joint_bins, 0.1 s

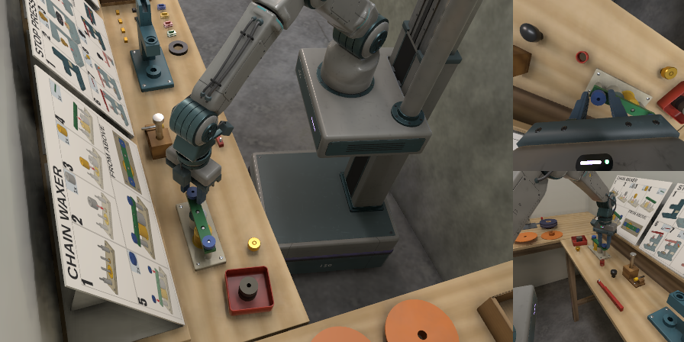R joints -37 42 7 81 -5 57 1, 510 392 77, 0 1 -100, -69 72 0, 36. Torso joints 449. Camera 552 1019 996, -16 -58 -79, -99 13 10

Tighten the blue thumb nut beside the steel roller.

135 129 138 127 120 130 90 83 128
